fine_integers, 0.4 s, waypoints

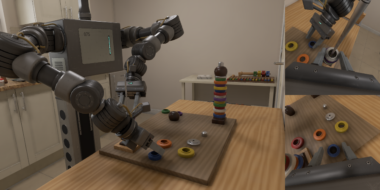R 613 -207 57, 21 69 -70, 95 -30 0, 60. L 485 -187 157, 31 -65 -69, -90 -43 0, 44. Camera 989 -715 379, -61 76 -22, 78 62 -5
61349,-20704,5699,-20422,-14966,-8627,5957,48505,-18738,15714,21623,-13755,9210,4406

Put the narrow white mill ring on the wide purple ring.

61357,-20722,5681,-20426,-14962,-8627,5957,48552,-18675,15557,21648,-13767,9169,6005
